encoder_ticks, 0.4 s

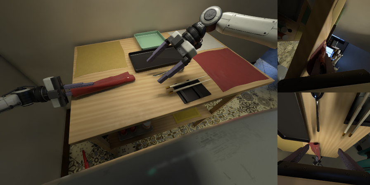R joints 90 65 -94 94 132 -67 -71, 473 -204 84, 1 71 -71, -100 0 -1, 126. L joints 76 45 -112 70 12 65 0, 506 98 32, 0 -100 -10, 57 -8 82, 13. Torso joints 314. Base. Head -17 54. Camera 139 -22 423, 56 -17 -81, -30 -96 0
3074,2787,979,3118,3546,1288,1238,126,2911,2560,771,2842,2182,2789,2048,13,314,0,0,2048,1852,2666

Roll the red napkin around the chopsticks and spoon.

3075,2787,980,3117,3547,1287,1239,126,2928,2542,727,2823,2223,2804,2204,10,313,0,0,2048,1852,2666
